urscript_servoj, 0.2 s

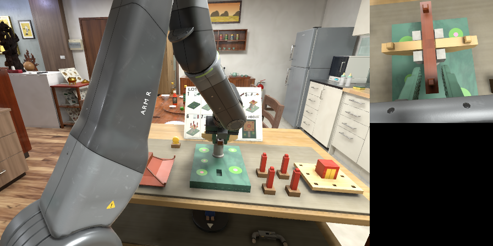R joints 37 34 101 -132 -25 -77, 568 -242 989, 53 -1 -85, -2 -100 0, 32. Torso joints 473. Base. Camera -97 -183 1299, 93 11 -34, 11 -99 0
servoj([0.6496, 0.5996, 1.7620, -2.3080, -0.4445, -1.3362])
rq_move(180)
set_torso([0.473])
set_base([0.000, 0.000, 0.0000])

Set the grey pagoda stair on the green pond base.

servoj([0.6656, 0.5586, 1.7699, -2.3520, -0.4753, -1.2994])
set_base([0.000, 0.000, 0.0003])
